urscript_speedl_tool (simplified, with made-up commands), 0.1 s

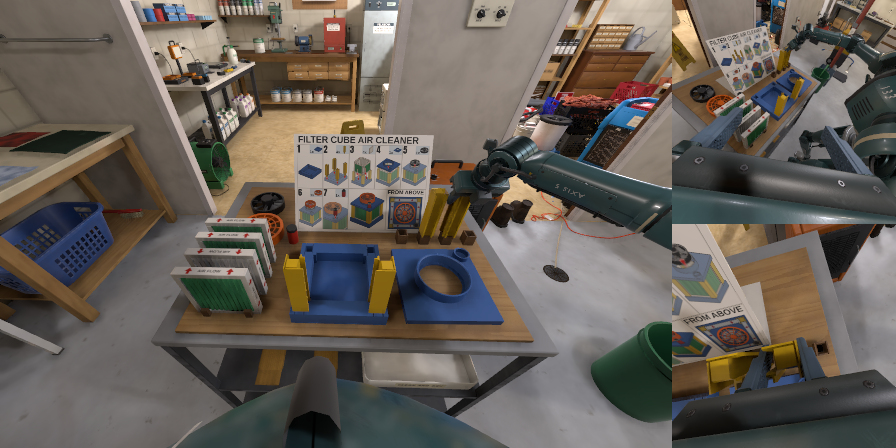R 335 378 531, 2 85 53, 100 0 -3, 36. L -357 82 161, 76 52 38, 46 -1 -89, 110. Base. Head -4 41. Camera 546, 0 66 75, 100 0 0

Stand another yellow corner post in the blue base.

right: speedl(in_tool([0.058, 0.000, -0.093, 0.00, 0.00, 0.00]), a=5)
right: rq_move(186)
left: speedl(in_tool([0.000, 0.000, 0.000, 0.00, 0.00, 0.00]), a=5)
left: rq_move(0)
set_base([0.000, 0.000, 0.00])
set_head([0.00, 0.00])
